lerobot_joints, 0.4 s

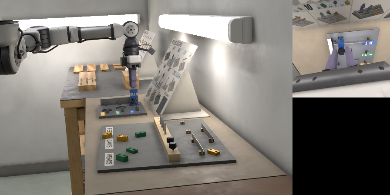R joints -83 95 89 83 85 92 -8, 677 384 101, -1 0 -100, 13 -99 0, 22. Torso joints 620. Base. Camera 511 -1314 404, 12 97 -21, 99 -14 -5
{"j1.pos": -83.1, "j2.pos": 94.8, "j3.pos": 88.9, "j4.pos": 83.4, "j5.pos": 85.3, "j6.pos": 92.0, "j7.pos": -8.2, "grip.pos": 20, "t1.pos": 620.3, "forward.pos": 0.0, "left.pos": 0.0, "turn_left.pos": 0.0}

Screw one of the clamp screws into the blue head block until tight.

{"j1.pos": -83.4, "j2.pos": 94.8, "j3.pos": 89.0, "j4.pos": 84.0, "j5.pos": 85.3, "j6.pos": 91.4, "j7.pos": -61.9, "grip.pos": 20, "t1.pos": 621.3, "forward.pos": 0.1, "left.pos": 0.0, "turn_left.pos": 0.0}
